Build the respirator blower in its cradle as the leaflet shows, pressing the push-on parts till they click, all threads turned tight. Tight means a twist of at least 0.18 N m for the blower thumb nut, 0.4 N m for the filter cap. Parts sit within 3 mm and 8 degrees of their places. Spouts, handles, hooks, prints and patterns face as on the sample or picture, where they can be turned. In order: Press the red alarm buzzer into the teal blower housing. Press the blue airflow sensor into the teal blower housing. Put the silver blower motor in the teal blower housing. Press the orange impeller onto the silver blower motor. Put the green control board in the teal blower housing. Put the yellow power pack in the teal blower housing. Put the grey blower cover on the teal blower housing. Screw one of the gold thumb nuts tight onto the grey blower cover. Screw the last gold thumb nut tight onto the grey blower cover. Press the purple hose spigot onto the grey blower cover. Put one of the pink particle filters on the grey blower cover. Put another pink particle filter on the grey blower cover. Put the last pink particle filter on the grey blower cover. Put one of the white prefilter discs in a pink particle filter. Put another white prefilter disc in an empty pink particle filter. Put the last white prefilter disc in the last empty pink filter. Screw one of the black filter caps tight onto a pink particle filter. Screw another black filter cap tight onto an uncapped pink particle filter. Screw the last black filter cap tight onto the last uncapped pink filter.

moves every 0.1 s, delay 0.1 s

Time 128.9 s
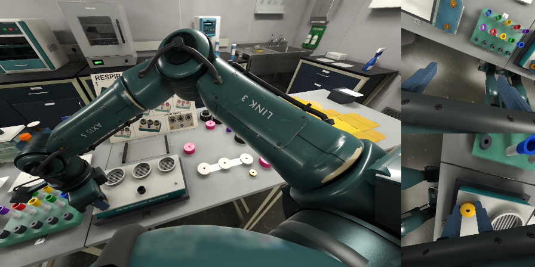C541 R429603290500600500437500577025e495516309 L367556261500600499590500543110e378507187 E474541

hold
hold
R500500500500500500510
R500500500500500500508
hold
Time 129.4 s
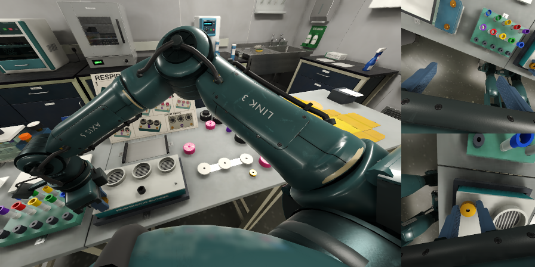C541 R429603290500600500440500580034e495515308 L367556261500600499590500543110e378507187 E474541

hold
R500500500500487500500
R500500500500466500500
R500500500501451500500
R500501500501445500500
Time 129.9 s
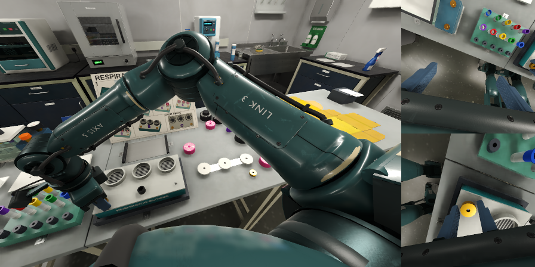C541 R429603290500600500418500557033e495516310 L367556261500600499590500543110e378507187 E474541

R500501499500444499500
R500500500500444500500
R500500501501445500500
R500500500501445500500
R500500500500445500500
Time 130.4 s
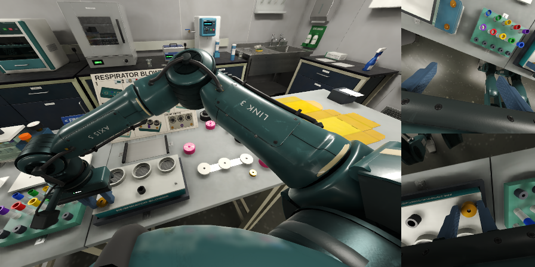C541 R429603290500600500414500449033e496523313 L367556261500600499590500543110e378507187 E474541

R500500500500445500500
R501500500500444500500
R500500500500444500500
R500500500501444500500
R500500500501445500500
